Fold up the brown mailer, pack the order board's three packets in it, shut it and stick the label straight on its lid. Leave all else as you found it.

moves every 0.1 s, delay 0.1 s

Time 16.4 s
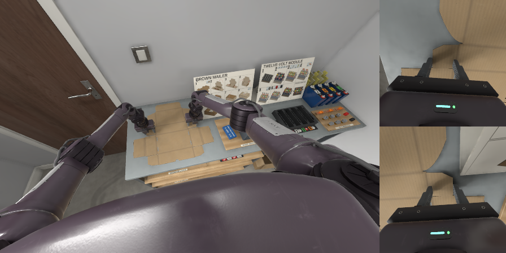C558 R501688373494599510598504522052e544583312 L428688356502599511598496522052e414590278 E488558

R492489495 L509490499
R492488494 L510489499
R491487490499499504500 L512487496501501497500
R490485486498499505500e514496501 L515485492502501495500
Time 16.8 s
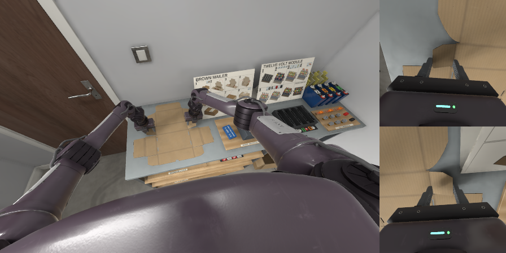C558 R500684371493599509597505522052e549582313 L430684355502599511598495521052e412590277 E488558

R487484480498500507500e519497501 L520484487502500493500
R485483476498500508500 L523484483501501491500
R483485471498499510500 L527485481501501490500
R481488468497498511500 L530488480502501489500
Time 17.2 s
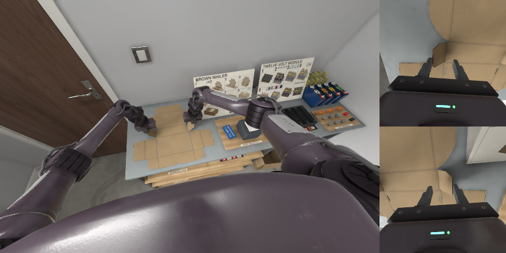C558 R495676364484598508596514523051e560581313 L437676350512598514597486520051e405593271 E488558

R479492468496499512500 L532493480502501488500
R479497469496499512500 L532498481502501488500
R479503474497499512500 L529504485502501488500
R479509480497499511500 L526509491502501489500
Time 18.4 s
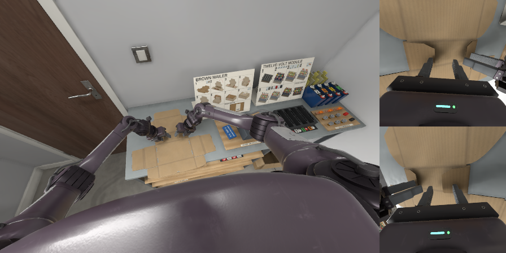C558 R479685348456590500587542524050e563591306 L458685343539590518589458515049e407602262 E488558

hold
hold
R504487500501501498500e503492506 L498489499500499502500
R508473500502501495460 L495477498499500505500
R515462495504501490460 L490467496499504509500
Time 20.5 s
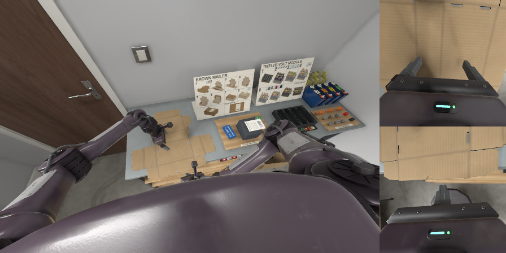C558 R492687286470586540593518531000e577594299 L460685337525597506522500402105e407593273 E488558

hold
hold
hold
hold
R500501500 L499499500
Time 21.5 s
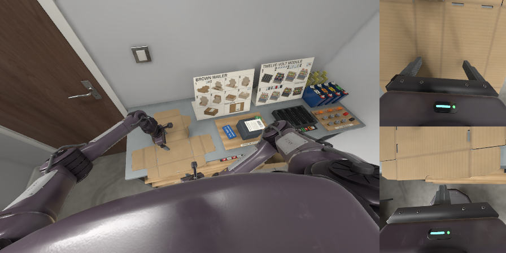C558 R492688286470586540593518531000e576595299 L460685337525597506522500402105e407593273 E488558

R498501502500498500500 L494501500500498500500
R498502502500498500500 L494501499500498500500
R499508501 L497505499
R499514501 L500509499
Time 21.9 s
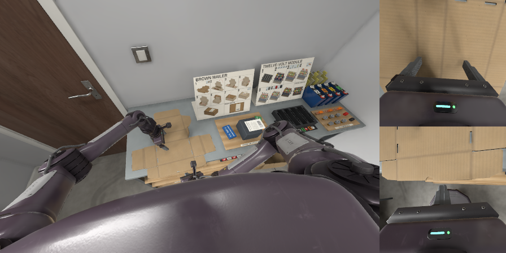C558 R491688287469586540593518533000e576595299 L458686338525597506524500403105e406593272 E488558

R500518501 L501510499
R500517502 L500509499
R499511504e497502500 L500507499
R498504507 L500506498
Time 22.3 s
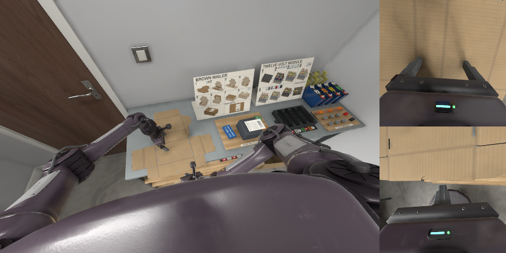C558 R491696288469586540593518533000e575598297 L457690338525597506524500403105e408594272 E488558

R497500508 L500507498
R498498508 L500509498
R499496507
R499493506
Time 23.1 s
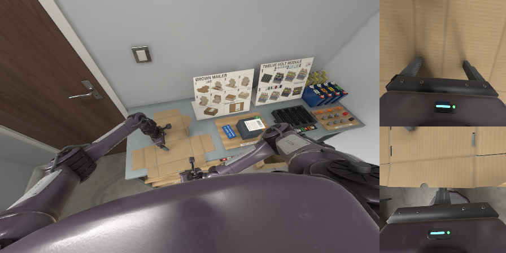C558 R489693293469587539593518533000e576596299 L457690339525597507525500403105e409594274 E488558

R495481512e506491505
R494479516
R494480521501500501500
R494482524
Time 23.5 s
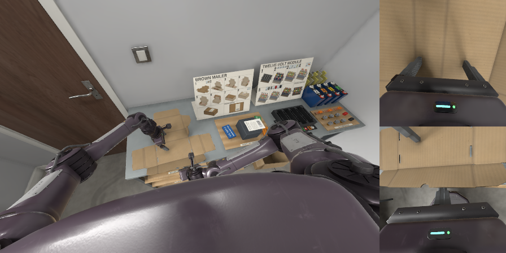C558 R488686297469587539593518533000e579593300 L457690340525597507525500403105e409594275 E488558

R493487526
R493492527e501498501
R492497529e497499503
R492501530e494500504
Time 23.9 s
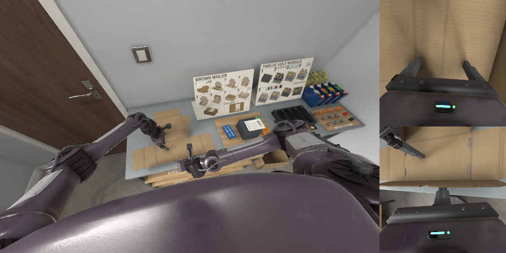C558 R486680306469587539592518534000e582591300 L457690340525597507525500403105e409594274 E488558

R493506527e492501503
R494509523e491502503
R495510518
R496508515
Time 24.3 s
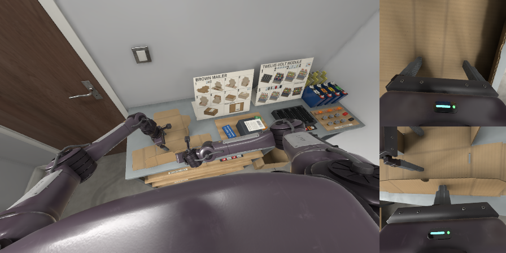C558 R483683317469587539592518534000e579592301 L457690339525597507525500403105e409594274 E488558

R497505511
hold
hold
hold
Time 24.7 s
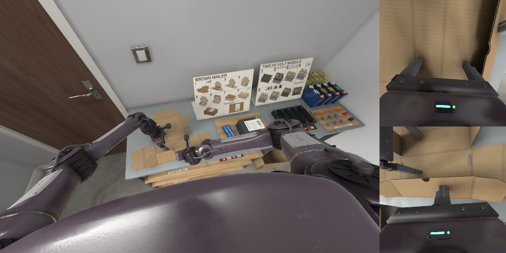C558 R483684320469586539592518534000e578593301 L457690340525597507525500403104e409594275 E488558

hold
R501494496
R504485485500500500540
R507477471500500500540
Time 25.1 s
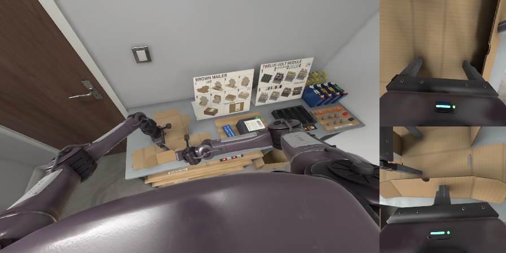C558 R483682317469586539592518533000e580592300 L457690340525597507525500403104e409594274 E488558

R511473461501498499540e515491498
R518477465503488494540e515485503
R525484476504477488540e515481505
R529494486505469483540e512480507
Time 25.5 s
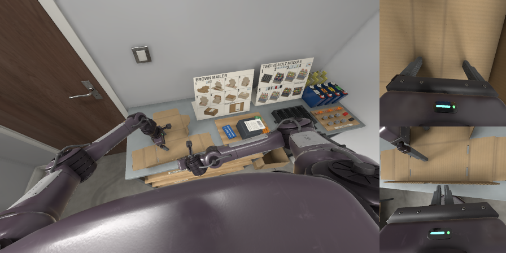C558 R488673305469587538590514541015e585588300 L457690340525597507525500403104e409594274 E488558

R532502492506464480531e507480509
R533506494507463479500e504480510
R533506495507463479500e502481509
R533506495507463479500e500482510
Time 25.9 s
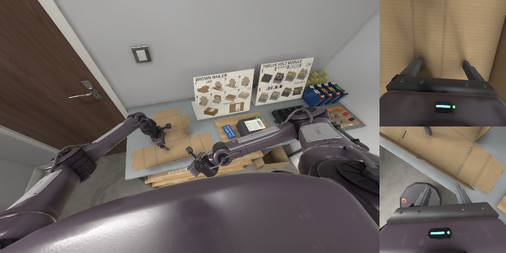C558 R502672300476591533558487580060e589579304 L457690339525597507525500403104e409594274 E488558

R533506496506463479500e497483511
R531507497506465480500e498487508
R528509498506468482500e504496498
R518515501504479488500e505505494
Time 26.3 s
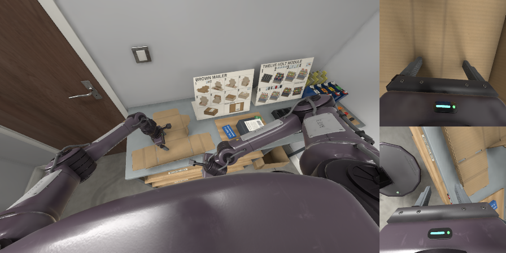C558 R516675298487594532501468595060e589571307 L457690339525597507525500403104e409594274 E488558

R508519503502490494500e501510495
R502513503e499508497
R500504501500499499500
hold
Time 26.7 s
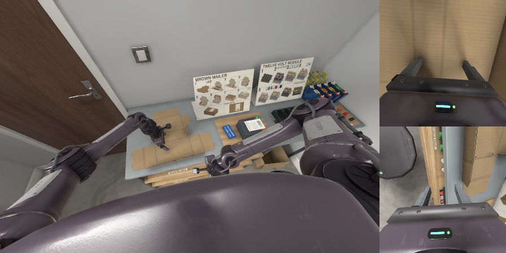C558 R521681299492594534477465591060e590574306 L457690339525597507525500403104e408594274 E488558

R499500500
R499501502
R500506513500499500500
R500511524500497500500e500499500
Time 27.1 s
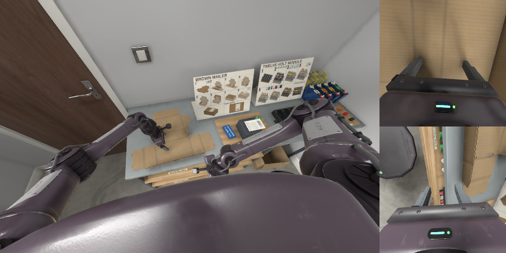C558 R521682300492594533477466591060e590574306 L457690339525597507525500403104e409594274 E488558

R497508526e503502497
R495503522
R490497520
R485493519
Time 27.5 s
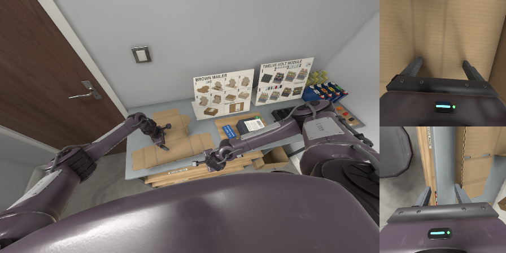C558 R520685310491594533474466590060e590575305 L457690339525597507525500403104e409594274 E488558

R480492515
R477493510
R476495505
R476497500500500500497
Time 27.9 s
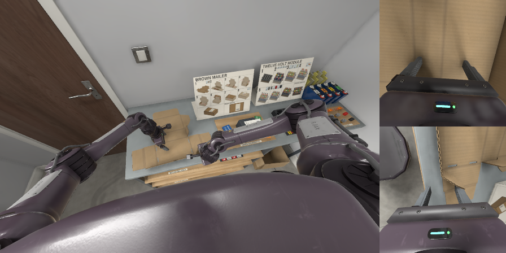C558 R512682316491594533475466591060e585577307 L457690339525597507525500403104e409594274 E488558

R479499497e481507506
R482500495500500500481
R484500496
R486500496500500500477
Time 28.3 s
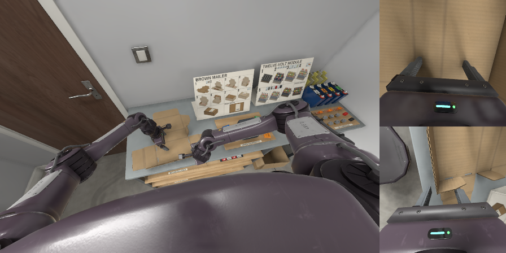C558 R502682316491594533475466591043e576581310 L457690339525597507525500403104e409594274 E488558

R489500497
R491500496500500500486
R493500495
R493500497500500501491
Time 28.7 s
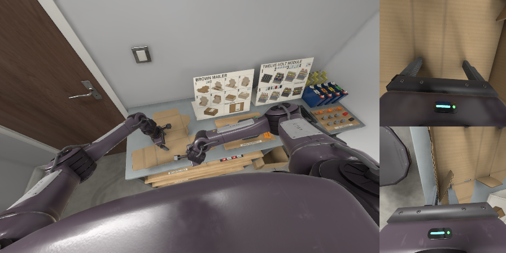C558 R498682314491594533475466591015e572584310 L457690339525597507525500403104e409594274 E488558

R496501497
R496500499501500501497
hold
R495500499 L501507496
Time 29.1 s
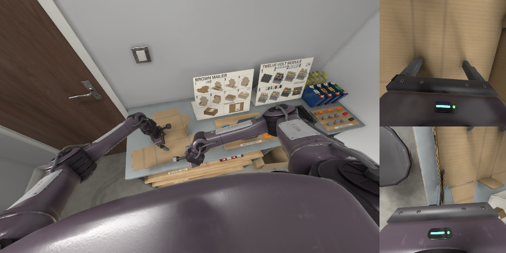C558 R497682313491594533475466591007e572584310 L457690339525597506525500403104e408594274 E488558

L500497496500500500500
L499484495500499500460
L495468490502498503460
L491460477503498507460e470489486
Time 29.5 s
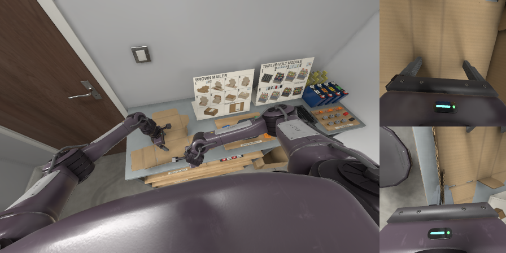C558 R496682312491594533475466591007e572584308 L457688338525597506526500403105e407593272 E488558

L489463464504498510460
L487470455505499512462
L486480449506499512500
R501499500 L486488447506499510500
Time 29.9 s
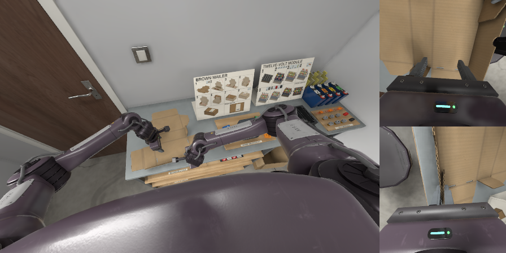C558 R496682312491594533475466591007e572584309 L452672324511599513528509404069e393590263 E488558

L485497446506500508500
L485504447506500507500
L486508446507499505500
L487509448507499504500e477484462
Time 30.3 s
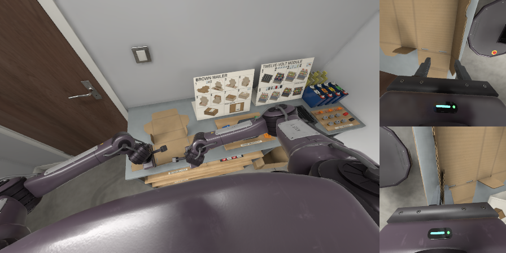C558 R497682312491594533475466590007e572584309 L445671299497597524527524407060e380586243 E488558

L489510455506500504500e482481471
L492512465505500503500e488482483
L495514474503499503500e493489493
L498519487
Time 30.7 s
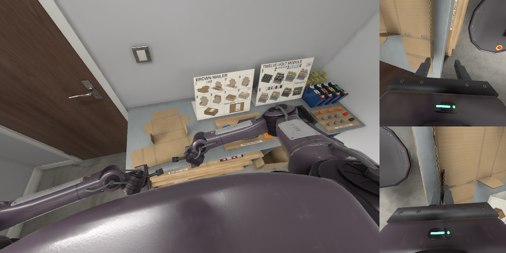C558 R497682312491594533475466590007e572584309 L441675282492595531526532409060e374580236 E488558

L500519496501500500500
L501510500
hold
L502500499
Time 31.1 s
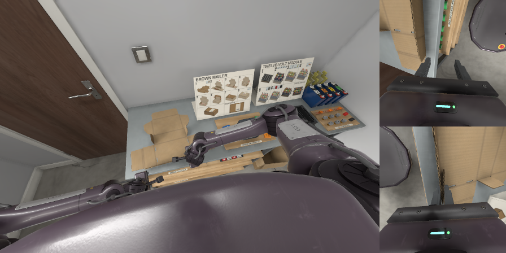C558 R497682312491594533475466590007e572584309 L440681279490594533526534409060e375580236 E488558

hold
R501500499
hold
L502500499
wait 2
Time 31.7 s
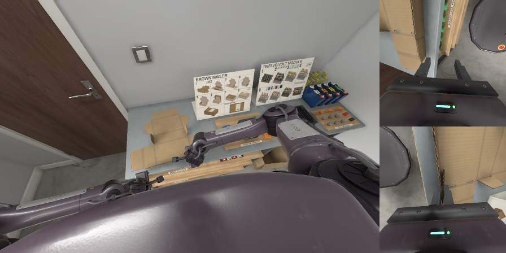C558 R497682312491594533475466590007e572584309 L441681279491594533526534409060e375581236 E488558

hold
L495507503
L490513509500499500500
L490509515
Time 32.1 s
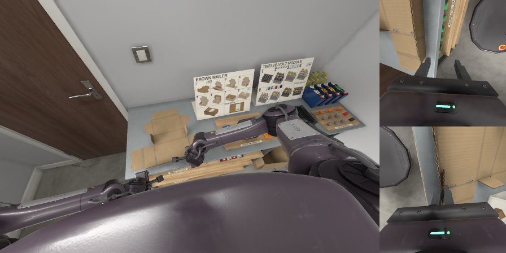C558 R497682312491594533475466590007e572584309 L439684280491594533526534410060e375581236 E488558

L494502519
L498496522
R501500498 L503493522
R504499492 L512492517
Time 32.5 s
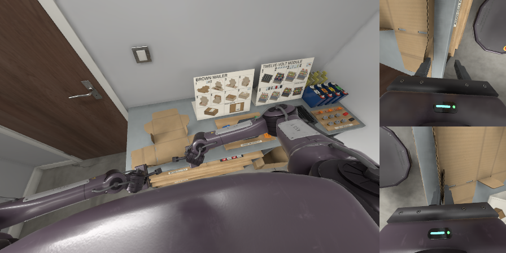C558 R497682313491594533475466591007e572584309 L437684289490594532527534410060e376582238 E488558

R506499485500500500500 L520493510501501500500
R508499480500501500500 L527495501501502500500
R510500478e504502497 L530497494500502500497
R510500478500501500500e504501498 L529498489500502500500
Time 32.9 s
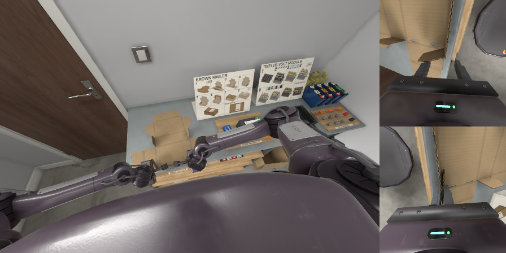C558 R500682305491594533476466591007e575585307 L447682291491594533525534409060e381588243 E488558

R509499479500502500500e504502497 L527499487500502500481
R509499480 L524500487500502500500
R509500481500501500500 L521500487500502500483
R508500482499501500500 L519500487500502500500
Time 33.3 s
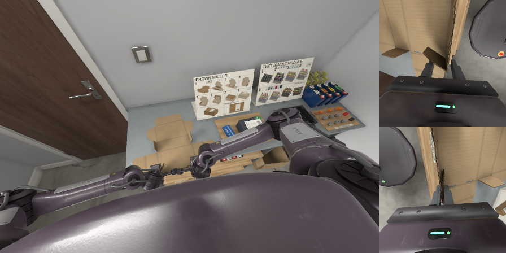C558 R503682297492594533478466591007e576586306 L457682287492594533523534409035e384592245 E488558

R507500484500502500500 L517501486500502500486
R506500486 L514501488
R505500488 L511500490500501500493
R502500492 L508500491
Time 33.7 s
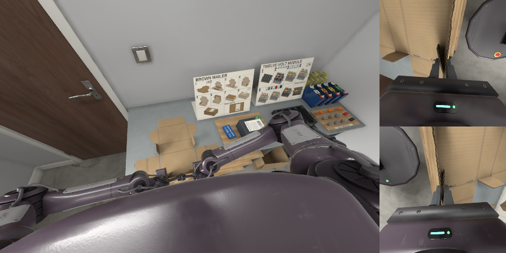C558 R506682291493594534480465592007e578587305 L463682282492594533521534408009e387595247 E488558

R501500494499500500500 L506500493500500500497
L505500496
R498499498500500500511 L504500498500501499511
R496499499 L503499499
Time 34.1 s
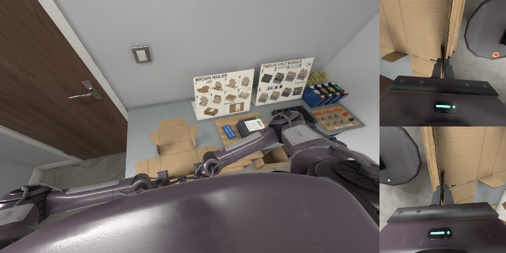C558 R507682289493594533481466592007e578588304 L464682280492594533521534408007e388595248 E488558

R494499500500499500525 L502499500500501500525
R495498502 L500498501
R501498504500500500538 L495499501500500500524e497497501
R506499504e502492505 L492499501e495495501
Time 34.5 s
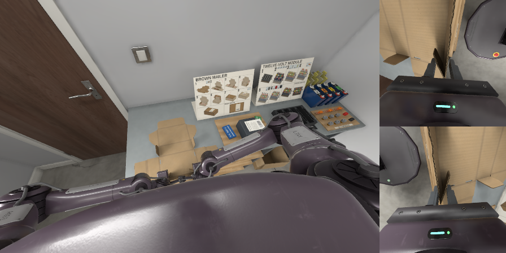C558 R506682290493594533480466592032e578588304 L464682280493594533520534408045e388595248 E488558

R509499504500500500526 L490499500500500500513e493493499
R512499503 L488499497e491490499
R515500501 L486500495
R517500501 L484500495
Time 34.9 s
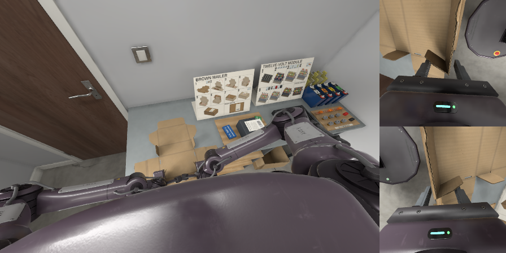C558 R510682292493594533480466592058e580584306 L460682280493594533520534408058e386592248 E488558

R517500503 L484500495
R511499502 L489500497
L496499498500500500503
L500499499500500500503
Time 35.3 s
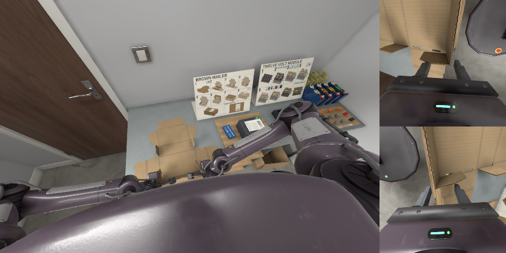C558 R516682293493594533480466592058e584579307 L454682279493594533520534408058e381587247 E488558

L501500499500500500503
L501500499500500500503
hold
hold
R507499500494500499500 L494498497494500499500
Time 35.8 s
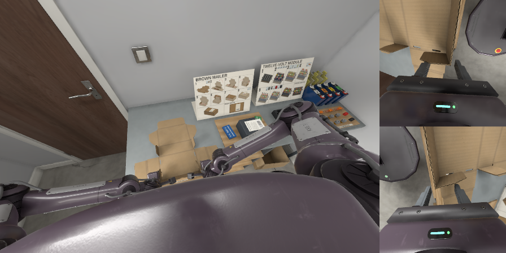C558 R516682293493594533480466592058e584579307 L454682279493594533520534408061e381587247 E488558

R516497502488498498500 L486497495488502497500
R523495505486487497500 L476496494487513497500
R525495508488474498500 L472495496489526497500
R522496509494464501500 L475496499494536497500
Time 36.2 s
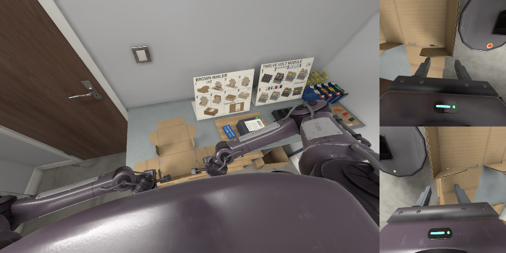C558 R523680295493598516466482592058e593570305 L447680277500598519508518402061e376582239 E488558

R517497509500459504500 L481497501501541496500
R514498507503456506500e527482482 L484498502505543496500
R513499507504456507500e528492474 L485498501507544496500
R514500508505456507500e525496473 L485499501507544495500
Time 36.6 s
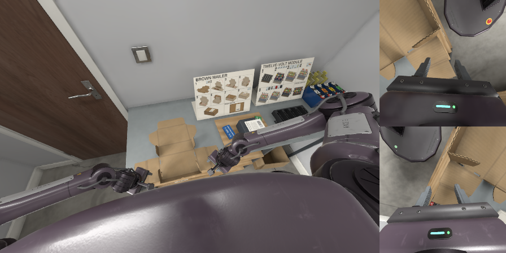C558 R530679298482598508424481562058e602563300 L439679278513598515458519411061e371573234 E488558

R515501508505456507500e518496479 L484501501507544495500
R517503508504457507500e510496488 L481504500507542496500
R519507508504462506500 L479507499506538497500
R520512506503475504500 L480512497504525498500
